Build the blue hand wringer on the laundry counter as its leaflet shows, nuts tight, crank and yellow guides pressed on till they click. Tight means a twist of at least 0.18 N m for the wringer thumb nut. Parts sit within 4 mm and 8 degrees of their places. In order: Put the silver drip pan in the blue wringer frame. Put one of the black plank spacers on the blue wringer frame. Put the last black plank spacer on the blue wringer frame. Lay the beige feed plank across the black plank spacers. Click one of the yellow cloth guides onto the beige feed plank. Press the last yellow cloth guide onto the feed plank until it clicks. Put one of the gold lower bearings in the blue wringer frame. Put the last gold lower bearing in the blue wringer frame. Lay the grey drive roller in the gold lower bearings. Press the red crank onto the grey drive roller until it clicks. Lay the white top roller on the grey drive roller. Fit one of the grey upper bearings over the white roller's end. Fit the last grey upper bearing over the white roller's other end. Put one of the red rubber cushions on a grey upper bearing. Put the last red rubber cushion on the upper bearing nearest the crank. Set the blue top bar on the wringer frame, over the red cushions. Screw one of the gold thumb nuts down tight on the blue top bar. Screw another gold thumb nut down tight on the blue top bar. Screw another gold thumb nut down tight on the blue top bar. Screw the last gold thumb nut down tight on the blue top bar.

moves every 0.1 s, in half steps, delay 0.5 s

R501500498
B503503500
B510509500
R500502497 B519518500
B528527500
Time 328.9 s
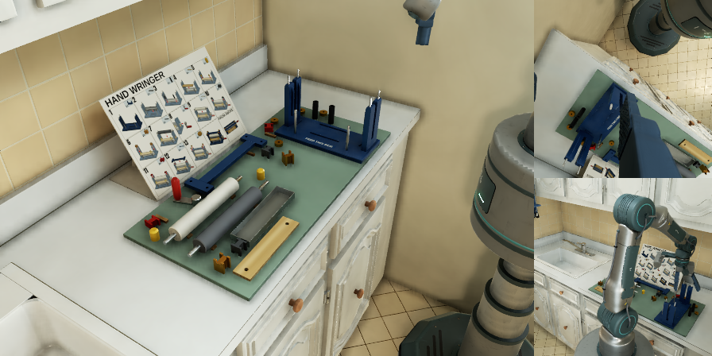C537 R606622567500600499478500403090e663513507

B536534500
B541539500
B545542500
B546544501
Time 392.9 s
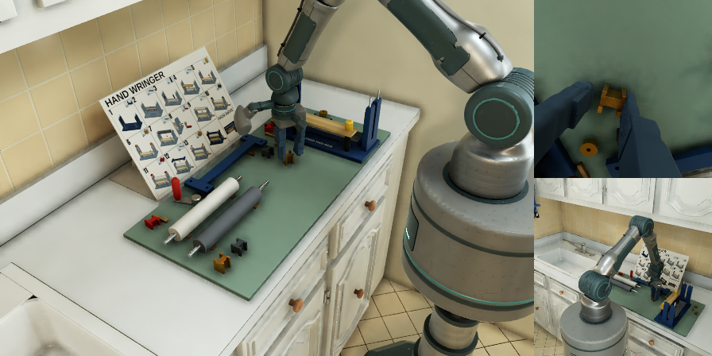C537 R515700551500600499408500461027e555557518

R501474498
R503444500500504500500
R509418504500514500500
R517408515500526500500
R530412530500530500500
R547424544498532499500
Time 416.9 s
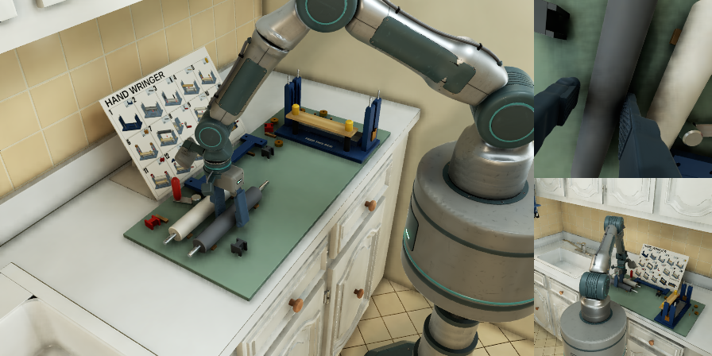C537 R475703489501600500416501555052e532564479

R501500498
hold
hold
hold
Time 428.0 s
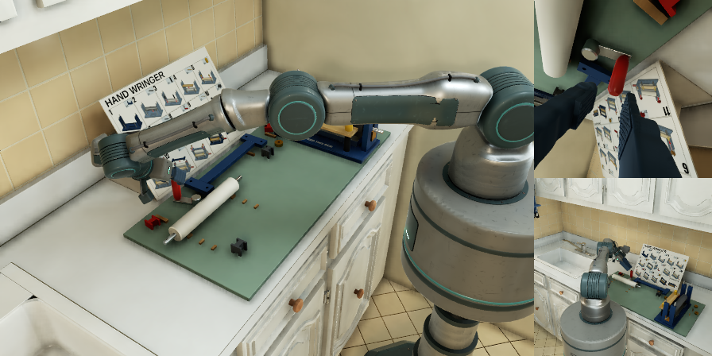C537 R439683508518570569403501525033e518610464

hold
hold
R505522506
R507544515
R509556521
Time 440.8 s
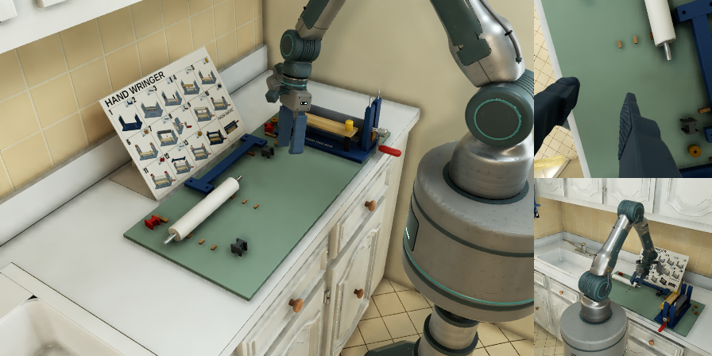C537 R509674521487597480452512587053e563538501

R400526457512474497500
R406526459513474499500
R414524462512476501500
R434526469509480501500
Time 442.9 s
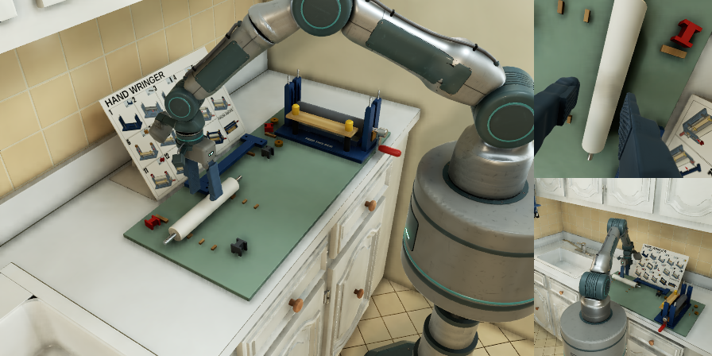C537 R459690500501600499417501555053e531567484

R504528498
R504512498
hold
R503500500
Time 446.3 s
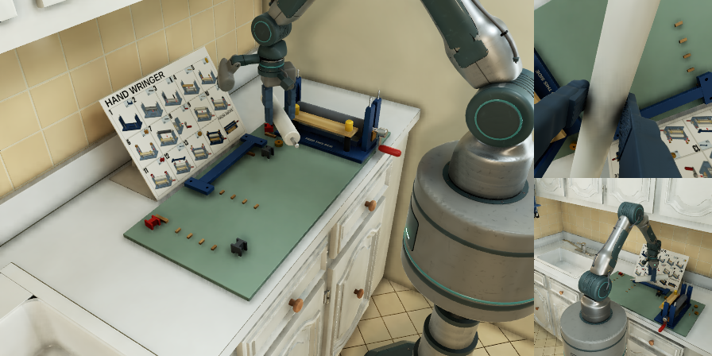C537 R511664547499600500405499468041e569536505

R580476570501468498500
R578490569501468498500
R567520561501468498500
R551546545501472498500
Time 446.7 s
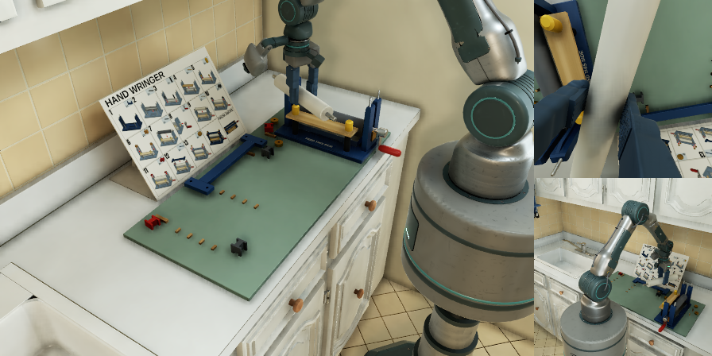C537 R525659561499600499415499447041e576533509

R530550524501478498500
R512540507503486500500
R504520498503494500500
R502506497
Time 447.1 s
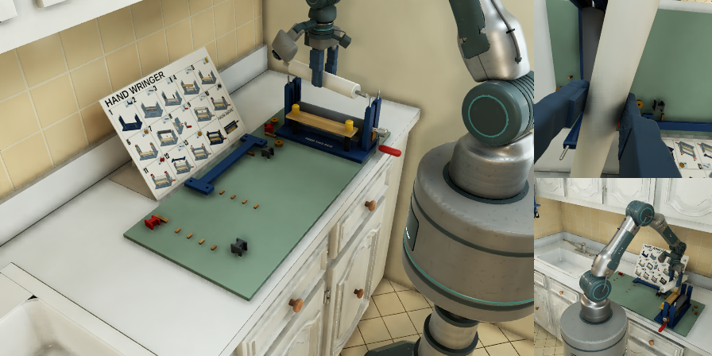C537 R543655578499600499433499426041e586534517

hold
hold
hold
hold
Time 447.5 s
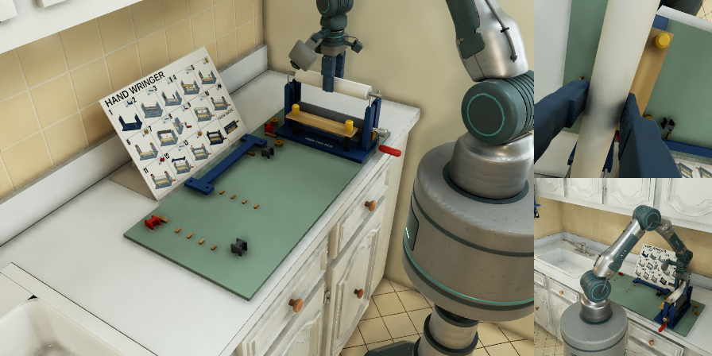C537 R549665583500600499444499417041e585538523

R500498497
hold
R501498496
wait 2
R501506498
R501518498501498498500
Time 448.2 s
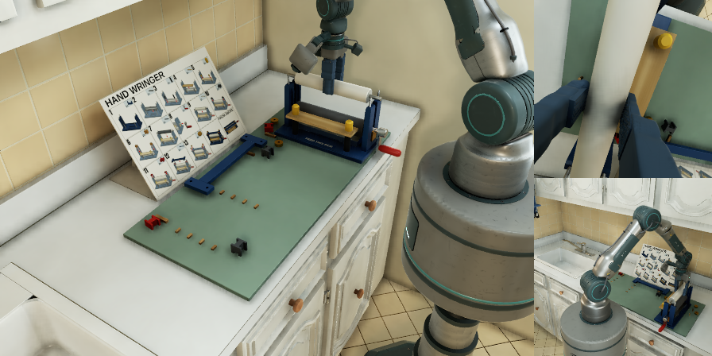C537 R549665583500600499444499417041e585538523

R501524498
R501522498
R502520497
R502522497
R501532498
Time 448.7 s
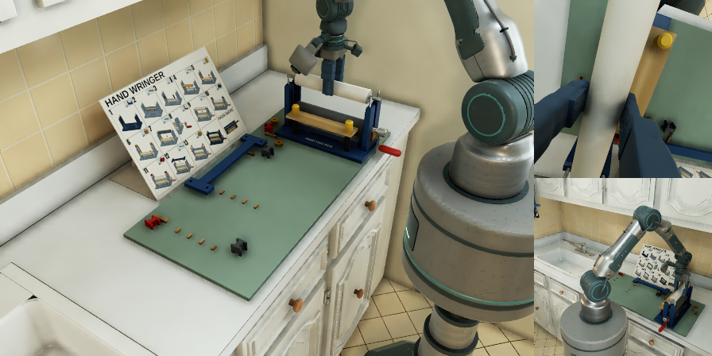C537 R549667583500600499445499417041e585539523

R501538498
R501534498
R502524497
R501514498
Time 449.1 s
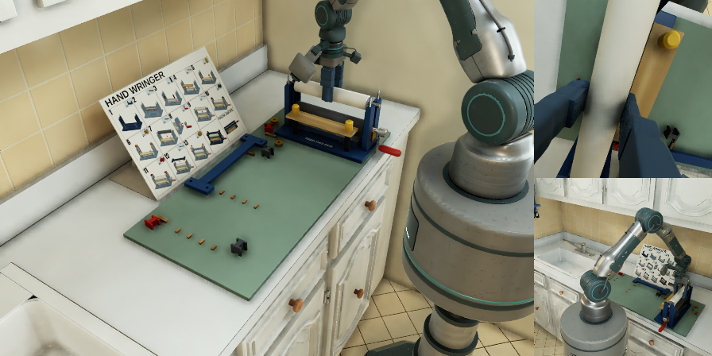C537 R549671583500600499445500417041e583540525

hold
hold
hold
R502500497500500500510
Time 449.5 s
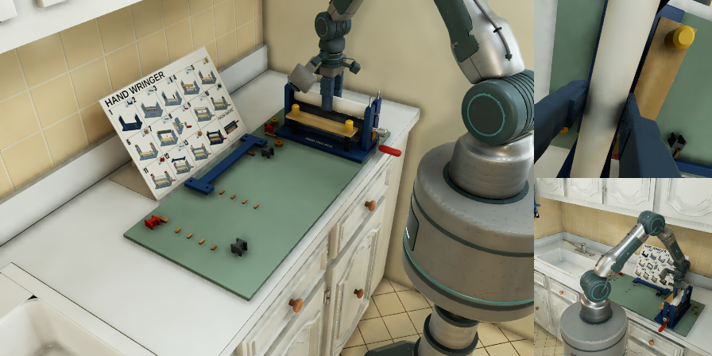C537 R549680583500600499445500417041e581545529

R502500497500500500508
hold
hold
R501486496
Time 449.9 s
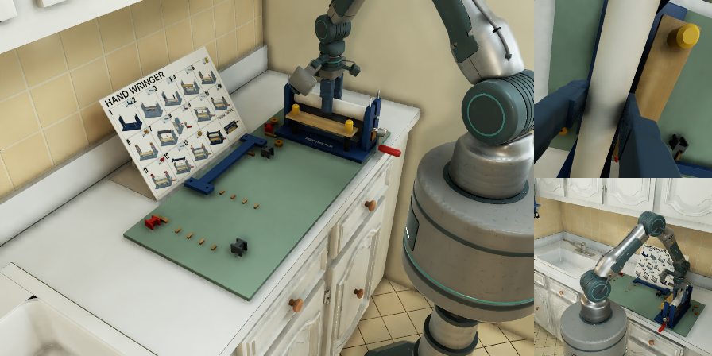C537 R549680583500600500445500417041e581545529

R499456494
R496428492
R491412491
R473430483500502500500
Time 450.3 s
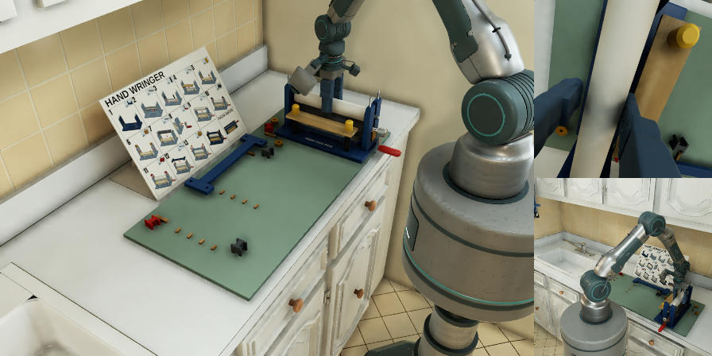C537 R549680583500600500445500417049e581545529

R445472470
R425514460498502499489
R419538458498502499500
R417548457500504500500
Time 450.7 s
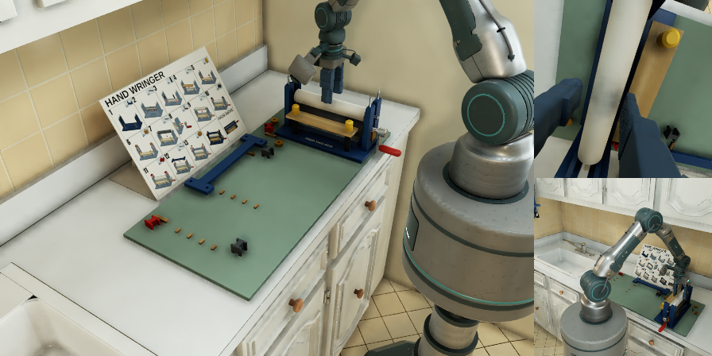C537 R547667582500600500445500417049e584538523

R417554454
R415556453500502503500
R414556455500502503500
R416556456500502503500
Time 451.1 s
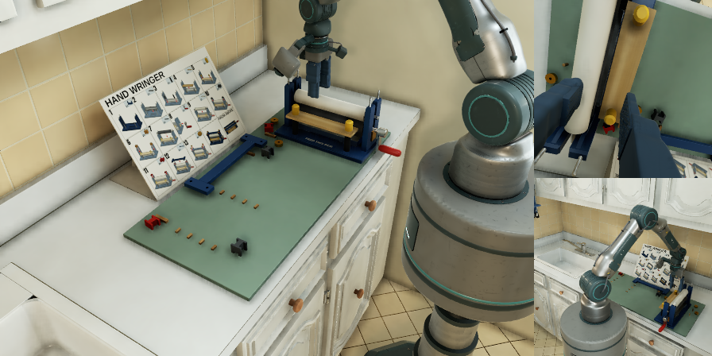C537 R533666575501600500443500418048e577540519

R421556460500502503500
R439550468500502503500
R465544480
R487530491
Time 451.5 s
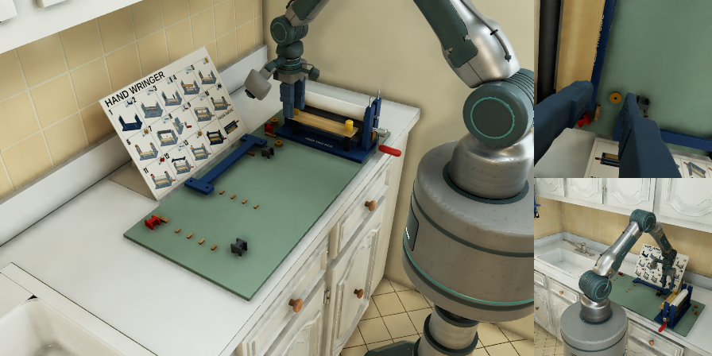C537 R515678566501600500441501419038e563548519

R498514496
hold
hold
R501518498500502500500
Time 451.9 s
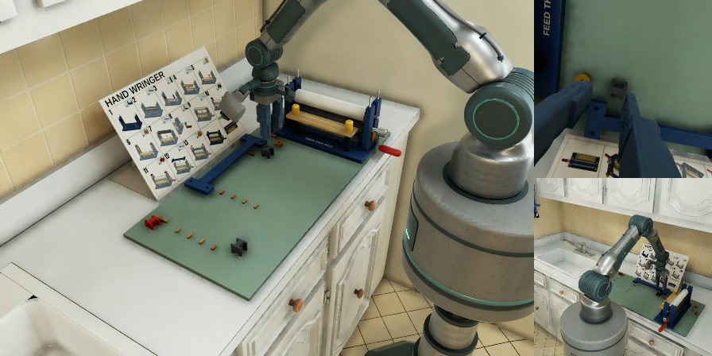C537 R501689559501600500440501420038e553558518

R500536500
R500544500
R503542500
R504532501
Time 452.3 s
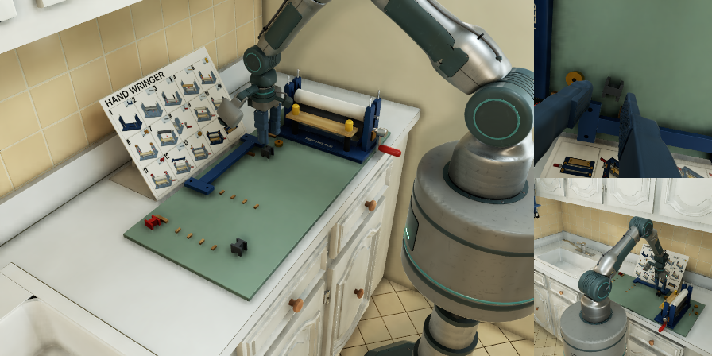C537 R501691559500600500440500420038e553559518

R504522501
R503510500
hold
hold
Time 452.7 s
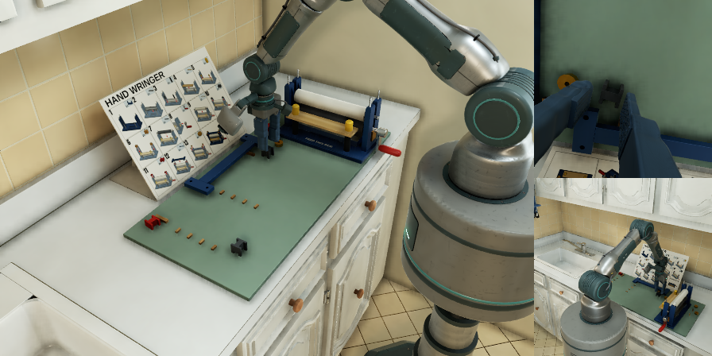C537 R501699559501600500439500420038e550564520

R501500498502500501478
hold
hold
hold
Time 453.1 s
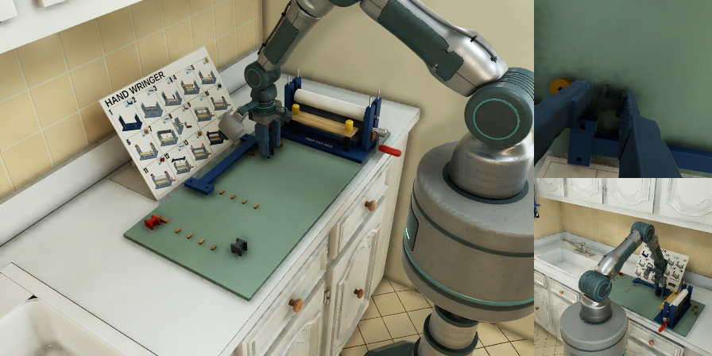C537 R501702559501600500439500420038e549566521

hold
hold
hold
hold
R501470498499502502500
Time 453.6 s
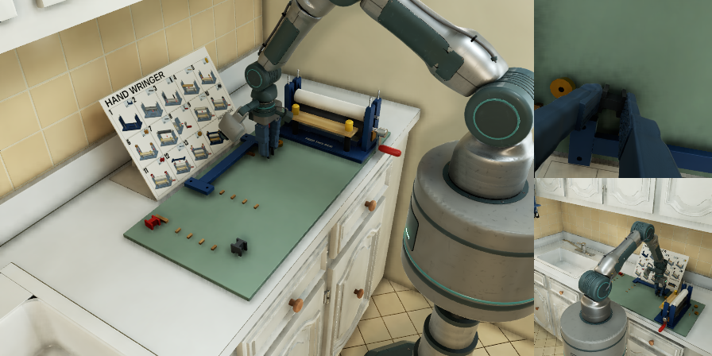C537 R501702559500600500439500420027e549566521

R501438498499508502500
R503408500500530500500
R503396500500552497500
R507390508498560499500
R510394520500562500500
R518402540500562500500
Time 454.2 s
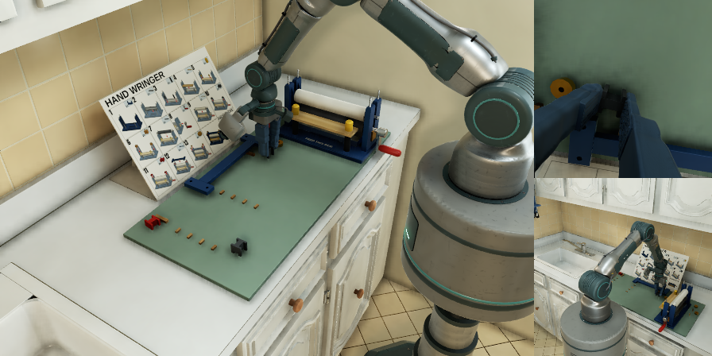C537 R501700559500600500439500421027e550565520

R525414558498562499500
R533432574498562499500
R536446586500562500500
R539456593503562500500
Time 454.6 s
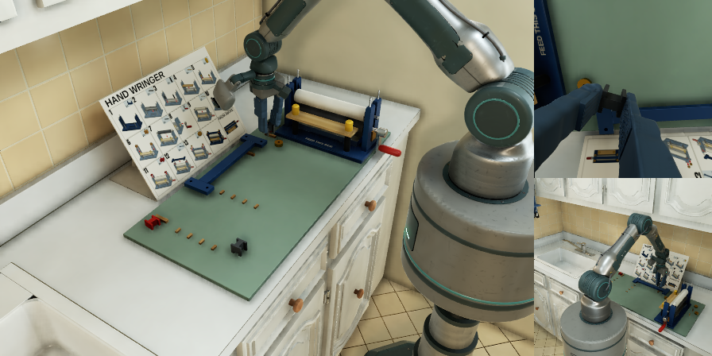C537 R502676561500600500414500449027e559549515

R542460595503562500500
R542466595501562498500
R542478595500560500500
R538510584502544501500
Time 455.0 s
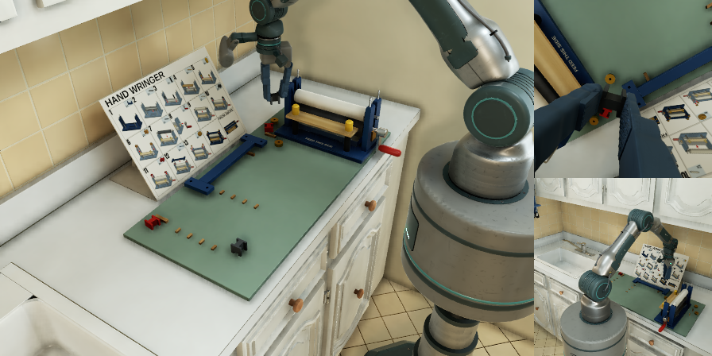C537 R507659574500600499400500494027e566547519

R531540567503526500500
R517550537503512500500
R507542515
R503522500
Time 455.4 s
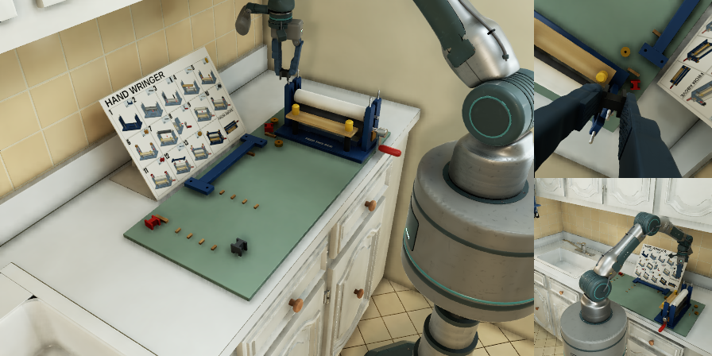C537 R516651595500600499408501540027e571552529

hold
hold
R501500498
R501502498
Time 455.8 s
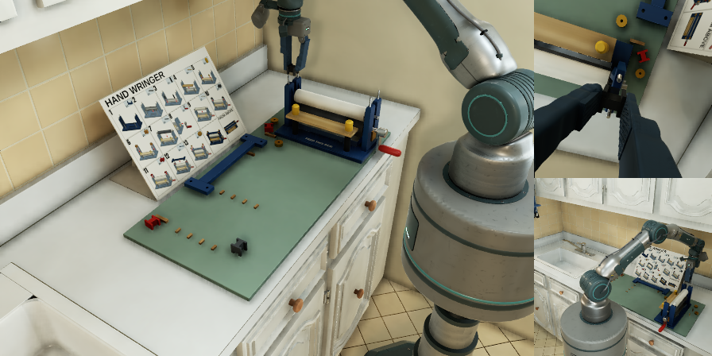C537 R521658608500600499417501556027e571560536

R501508498
R502516497500500500508
R502520497
R502522497
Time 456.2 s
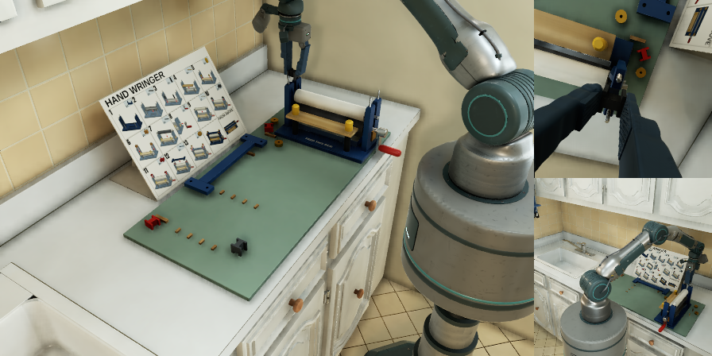C537 R521660608500600500417500556027e571560536

R501530498
R501538498
R500536497
R501526496
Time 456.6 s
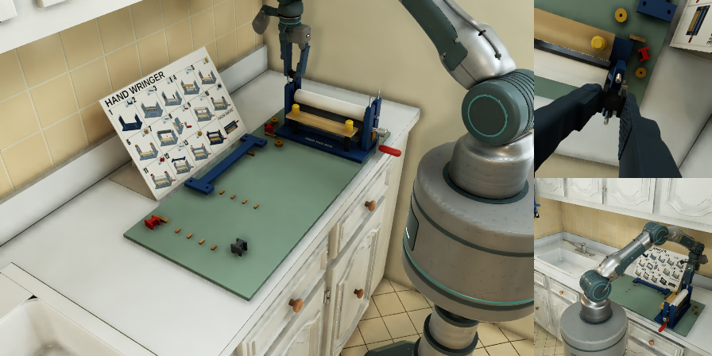C537 R521663608500600499417500556027e570561537

R502512497
hold
hold
hold
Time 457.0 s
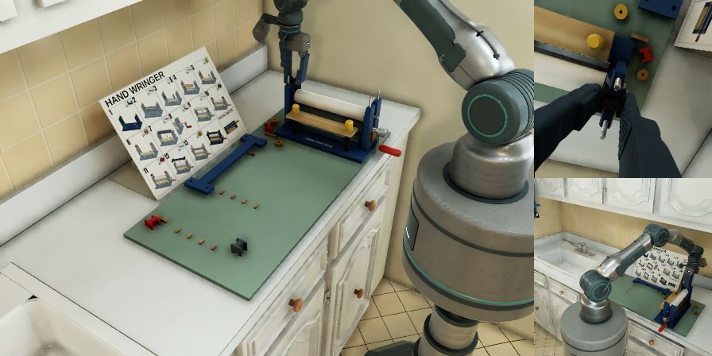C537 R521670608500600499417501556027e569565538

R501500498500500500510
R501500498500500500507
hold
hold
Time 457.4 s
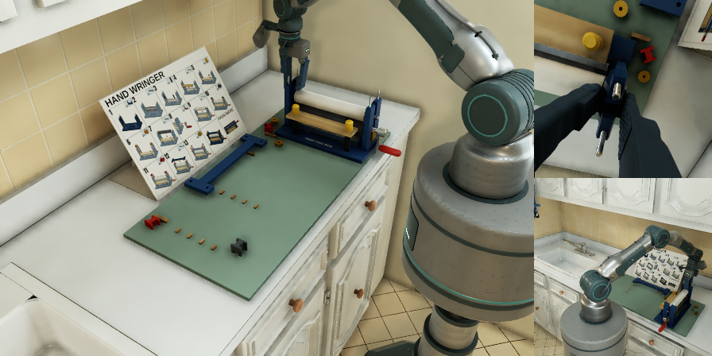C537 R521672608500600499417500556027e569565538

R501494496
R500470497
R498442499500498500503
R496418492500490500500
R494414474500480500500
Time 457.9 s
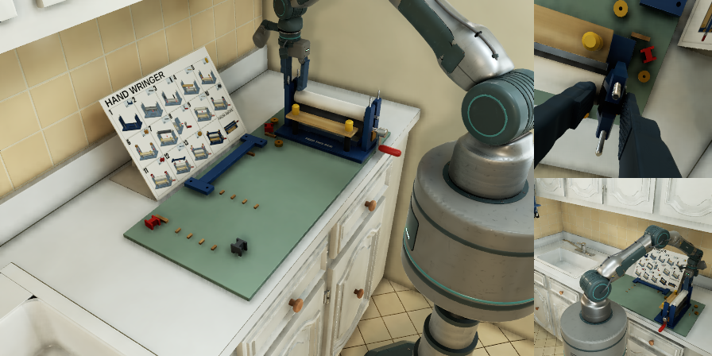C537 R521672608500600499417500556034e569566539

R488438442500474500500
R481474414500472500500
R475504398500472500500
R476518394500470500500
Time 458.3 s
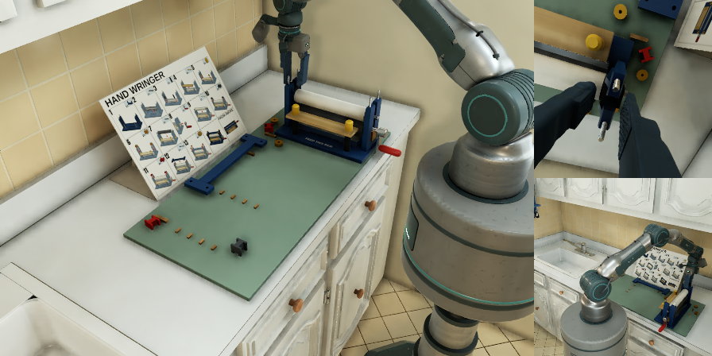C537 R520664608500600499416500555034e570561536

R476526394498470499500
R476526394498470499500
R476526391500470500500
R476524391500470500500
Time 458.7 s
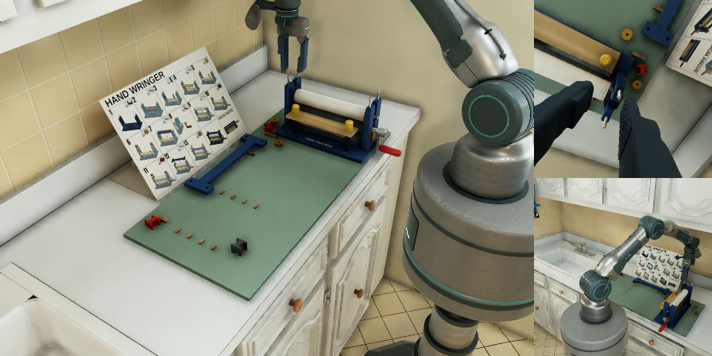C537 R517653595500600500407500537037e570549525

R476526391498470499500
R476526394497470500500
R477526392499470502500
R477526392499470502500
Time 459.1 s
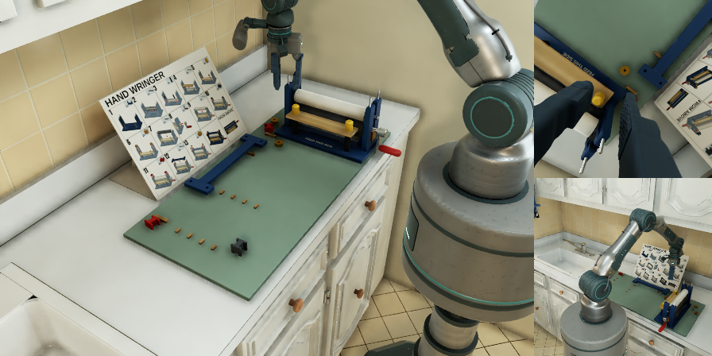C537 R511659572500600500401500516037e567542515

R476526391498470499500
R474526392498472499500
R474526392499472502500
R476528394499470502500
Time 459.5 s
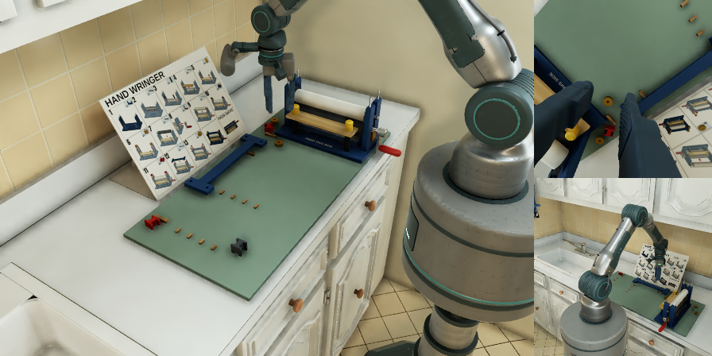C537 R506665549500600500400501493037e564539505

R476528394497470500500
R474528392498470499500
R476526394500470500500
R476526394499470502500
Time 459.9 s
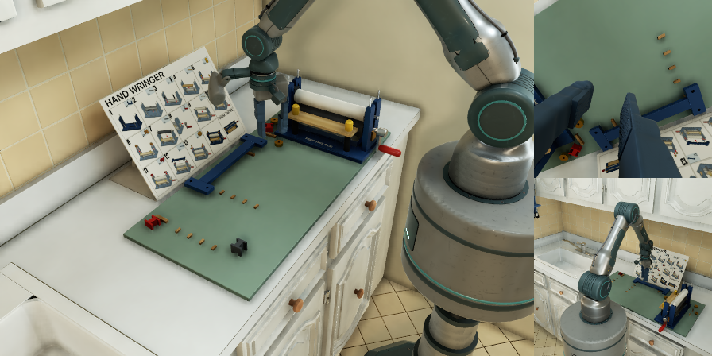C537 R500670526501600501404501471037e558538494

R476526394497470500500
R474526392497470500500
R474528392499470502500
R475526395499470502500
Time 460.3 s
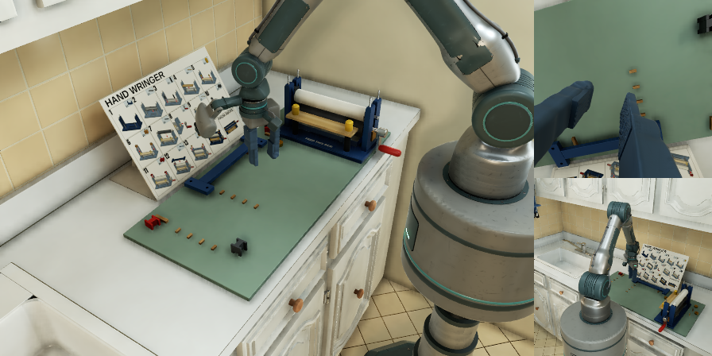C537 R495676503501600501413501450037e552540483

R477526402497472500500
R481526414497476500500
R487530443499482502500
R494532471499488502500
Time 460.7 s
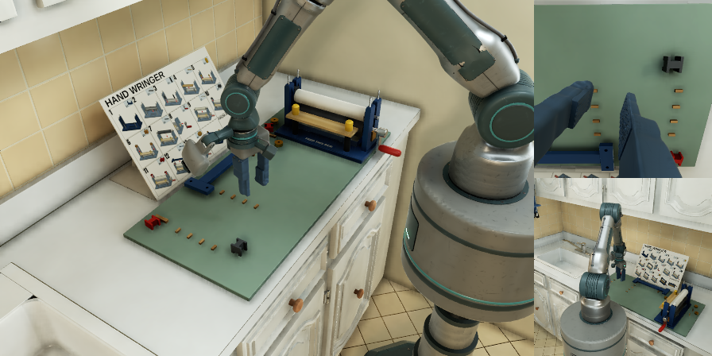C537 R489682480501600501427501432037e547544471

R499520492497494500500
R501506498
hold
hold
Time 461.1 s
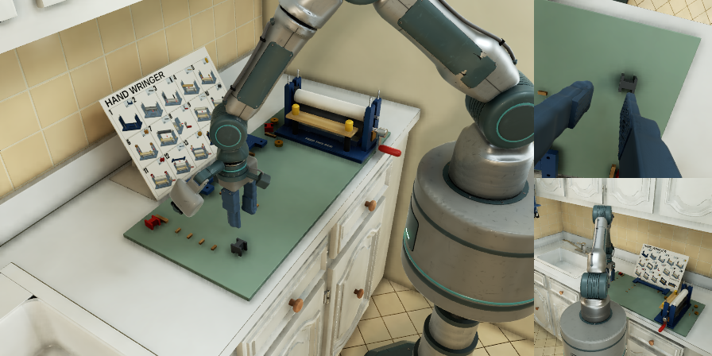C537 R484687461501600501442501419037e542549461

hold
hold
R503502502
hold
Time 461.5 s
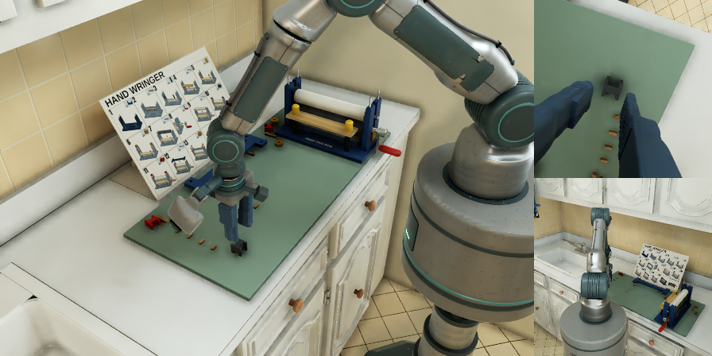C537 R484691458501600500445500417037e540551461

R503500502
hold
hold
hold
R503518500
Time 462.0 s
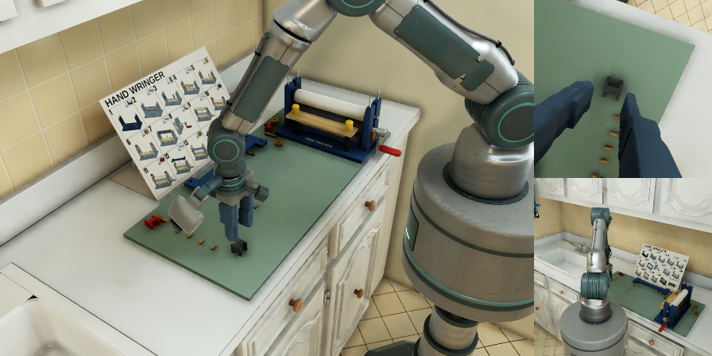C537 R484691459501600500445500417037e540551461

R503536500502498501500
R502546501
R502542501500500500500
R503534502
R503522502
R503510502
